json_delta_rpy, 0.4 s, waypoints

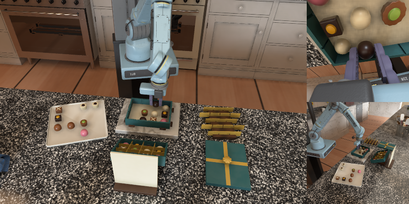R 564 38 58, -1 0 -100, -27 -96 0, 26. Base. Camera 1369 -103 761, -75 11 -65, 14 99 0

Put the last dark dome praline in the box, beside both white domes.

{"arm": {"position": {"x": 0.0, "y": 0.9, "z": -17.4}, "grip": 0.28}, "base": {"forward": 0.0, "left": -0.2, "turn_left": 0.0}}
